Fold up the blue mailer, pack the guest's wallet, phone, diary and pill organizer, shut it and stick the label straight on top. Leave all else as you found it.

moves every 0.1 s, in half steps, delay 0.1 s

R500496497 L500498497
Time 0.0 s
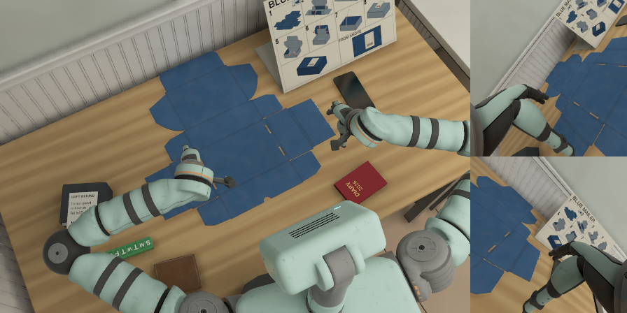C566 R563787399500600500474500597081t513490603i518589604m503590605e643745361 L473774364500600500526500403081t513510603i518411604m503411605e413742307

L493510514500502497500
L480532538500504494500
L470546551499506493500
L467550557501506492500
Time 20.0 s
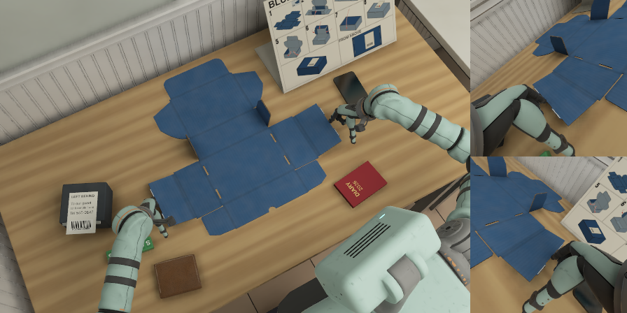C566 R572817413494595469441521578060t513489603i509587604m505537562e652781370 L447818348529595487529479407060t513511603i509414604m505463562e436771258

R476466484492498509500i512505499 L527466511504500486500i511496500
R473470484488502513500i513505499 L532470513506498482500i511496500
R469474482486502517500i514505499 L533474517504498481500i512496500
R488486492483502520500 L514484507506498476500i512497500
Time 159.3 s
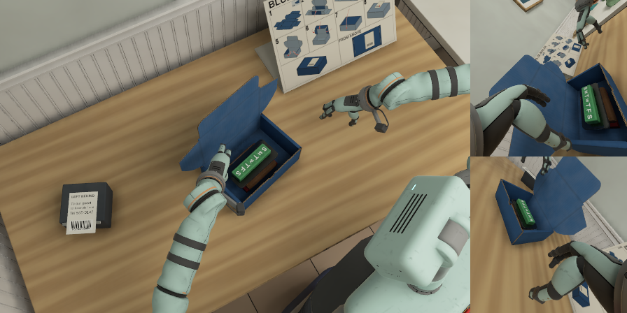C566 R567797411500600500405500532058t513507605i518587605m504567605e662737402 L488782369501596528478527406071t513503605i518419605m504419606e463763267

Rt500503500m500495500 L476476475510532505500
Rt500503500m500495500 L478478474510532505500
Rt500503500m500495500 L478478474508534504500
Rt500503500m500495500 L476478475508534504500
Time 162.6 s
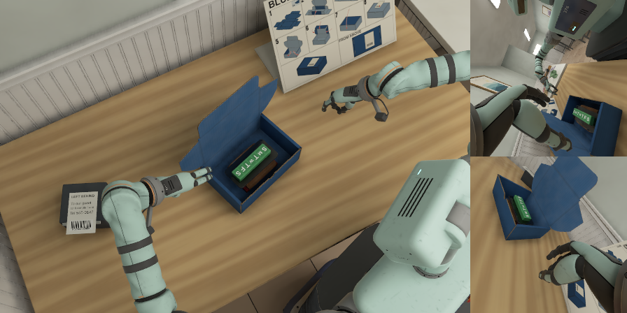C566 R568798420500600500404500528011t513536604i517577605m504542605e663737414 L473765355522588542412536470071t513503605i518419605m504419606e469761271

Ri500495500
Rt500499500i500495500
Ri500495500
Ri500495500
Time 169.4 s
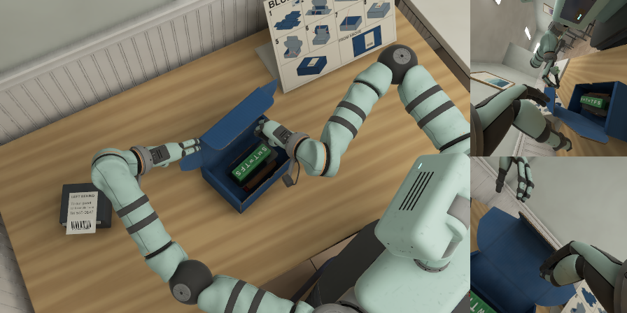C566 R513776390465587536440450562000t513538603i519546605m504539604e592738414 L465765372523588542412537471071t513503605i518419605m504419606e475758295

R505496496
hold
R503496497
hold
hold
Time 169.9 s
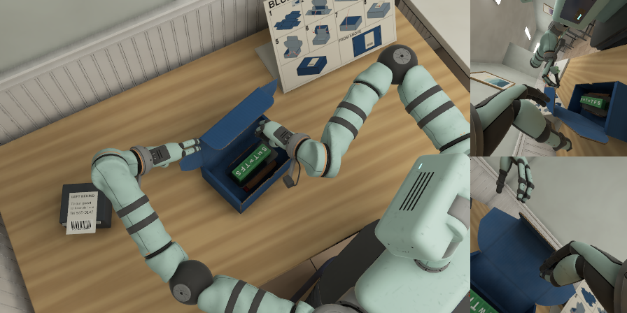C566 R513776389465587536440450562000t513538603i519545605m504539604e592738414 L465765372523588542412537471071t513503605i518419605m504419606e475758295

R532496513504478499500t499498501i499500500m499503502
R559496526509454498500t499485503i501512502m499512503
R573496530510446499500t499467502i501528502m499534503
R573496530510446499500t499461500i500534500m500535501
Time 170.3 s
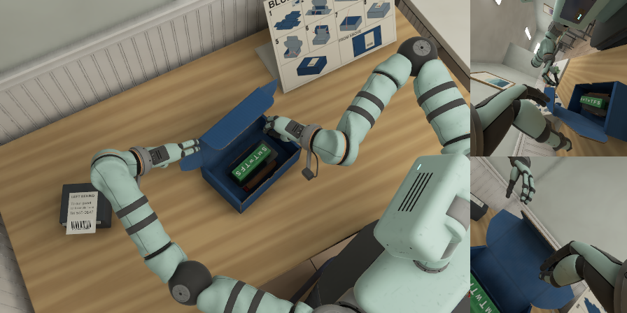C566 R521776392459586531427448545005t513531605i519551607m503546606e604738420 L465765371523588542412537471071t513503605i518419605m504419606e475758295

R567496530510446497500
R560494530510446497500m501515498e647474494
R546488539510444497500e621468479
R533484548510446497500t501499500i499501499e589464475
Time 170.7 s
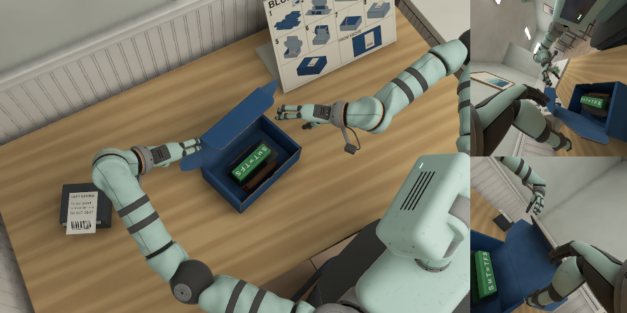C566 R534775399450584520415448508069t512498604i518581606m503579606e637734423 L466765372523588542412536471071t513503605i518419605m504419606e475758295

R522480547509454498500
R514480541506462498500
R507482536504468499500
R505476546507464502500
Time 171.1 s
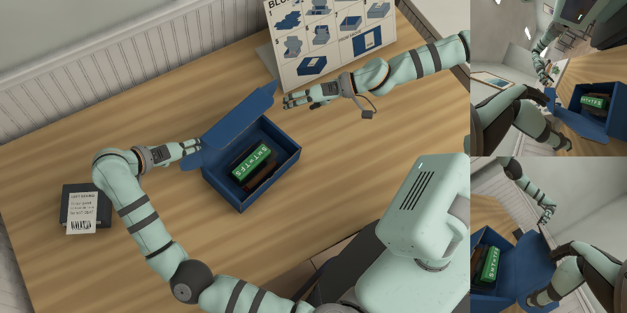C566 R538772409447585508417450477071t513497604i518581605m504581606e650725417 L466765372522588542412536471071t513503605i518419605m504419606e475759295

R508472559508456501500e449426480
R508474562510450497500e445468497
R500482555512446492500e432502513
R479488547512446492500e412520520
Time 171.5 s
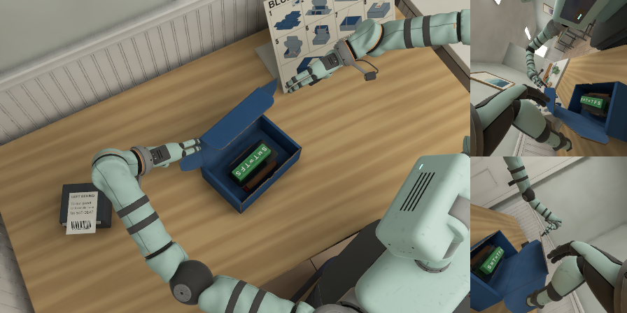C566 R539767419445584497428451450071t513498604i518581605m504581606e642711414 L466765371522588542412536471071t513503605i518419605m504419606e475758295

R456492535510448494500e389534521
R441494526510448497500
R436496523510448497500
R452496512507462496500
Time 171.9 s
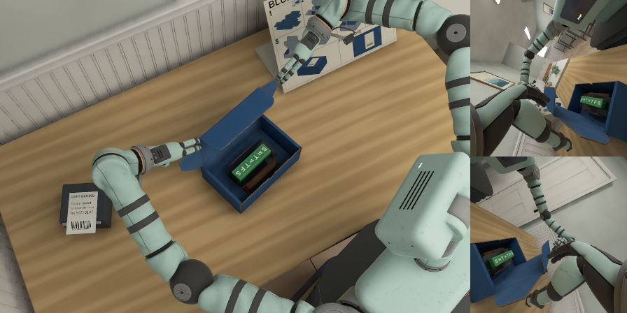C566 R529765429454587481458461418071t513498604i518581605m504581606e619717417 L466765372522588542412536471071t513503605i518419605m504419606e475759295

R480498498
R500498494501498502500
hold
hold
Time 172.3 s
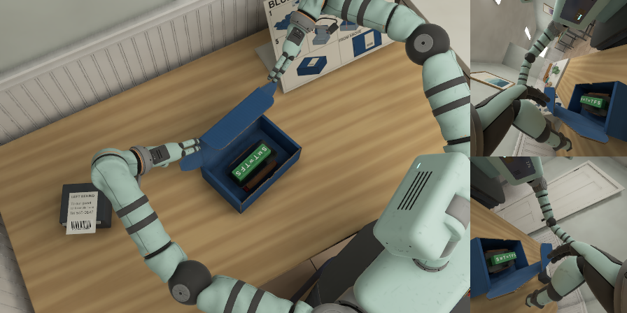C566 R525764430457588478468463413071t513498604i518581605m504581606e605723416 L465765372522588542412536471071t513503605i518419605m504419606e475759295

R489504491499502498500 L509502511
R473512478496502498500 L519510526500498497500
R468520472496502498500 L527516532499496496500
R470524471496504498500 L530520532
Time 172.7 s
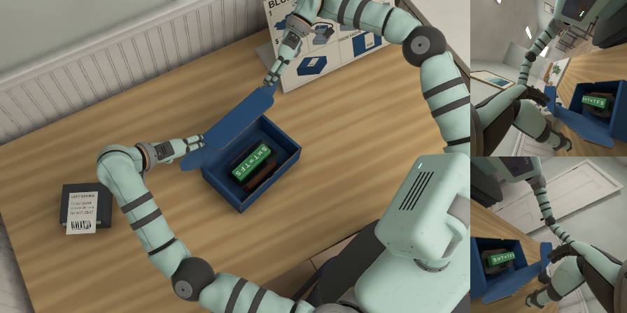C566 R522766428458588477467462414071t513498604i518581605m504581606e603724416 L468766375523588542412537470071t513503605i518419605m504419606e476760297

R481530477496506498500 L524528522499496496500
R496540485495506497500 L514538507498494494500
R506536492486514493500 L508534494493486485500
R511520491474524488500i500499500 L508520488488476473500
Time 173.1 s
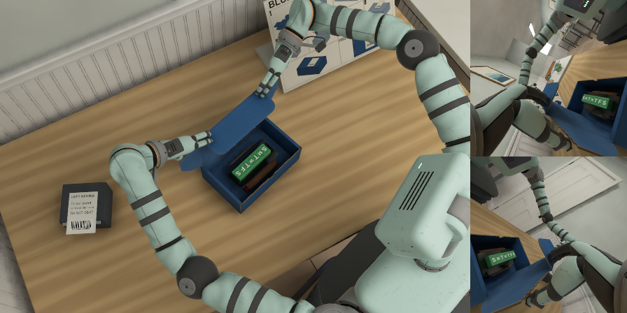C566 R518774424459588474462458418072t513498604i517582605m503582605e600727416 L472774380526588541416541465072t513503605i518419605m504419606e478765299

R511512488466528487500 L511512488486470468500
R511514488463530490500m500497500 L511512488487470463500m500502500
R510514487461530494500m499496500e532512513 L512512490492470460500t502497501i500504501
R510514487462530498500m498494501e534514513 L514514491499470459500t503494501i500506501m499504500
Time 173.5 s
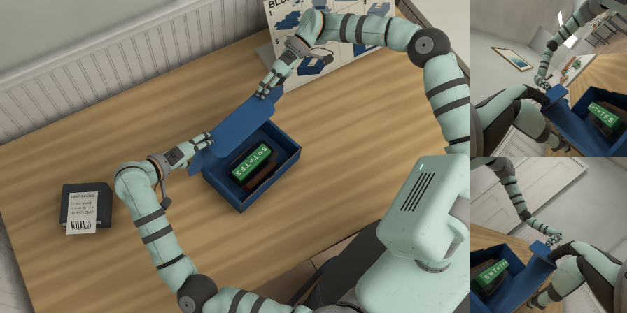C566 R520777421458582460443442441074t510497604i517581605m505586605e607729419 L475776377539583540438556445073t510503605i518419605m505415605e477773291

R508514485461530504500t504500501m498493501e536522514 L515514493505470459500
R507514484461530507500m498491501e539530515 L518514493508470459500t503495501
R506516482463530513500t505501501m498490501 L519516494513470460500
R503516482463530518500t503502500i500498500m498495501 L520516499517472462500
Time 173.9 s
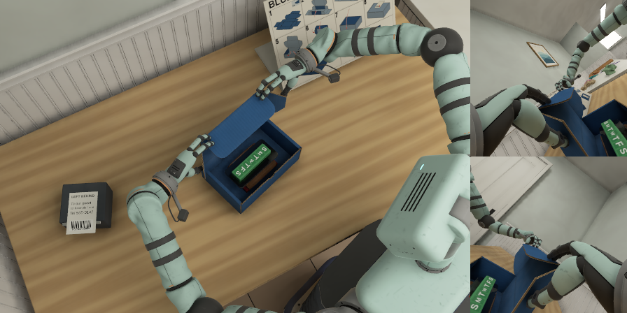C566 R521778417444566449437427474074t511497605i517581605m505586605e616733422 L478778376552566554472573438066t511498605i518423606m504415605e480787280

R500516484466528521500t502508501i500494501m499495501 L520516502523472465500
R497516484468526524500i500495501m499496501 L518516503525472468500
R498506494485514513500 L508504504513486484500
R498488510511492491500 L491486505491508511500
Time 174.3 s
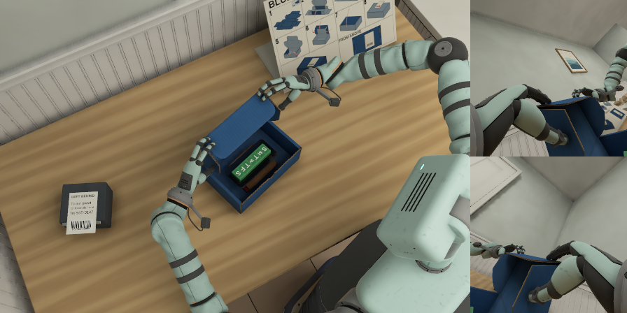C566 R520781414426542448448414504067t513503605i518577606m505588605e624745424 L482780376553543574503586448065t511497606i518424606m504414604e491804274

R494474518526478475500i500498500 L481474506475522526500i500501500
R494470521531476471500 L480470504471526530500t501498500
R492466522532476473500t500502500m500497500 L478466505472524532500m500503501
R489462525534478472500i500498500m500498500e438440476 L475462511473522533500i500499500
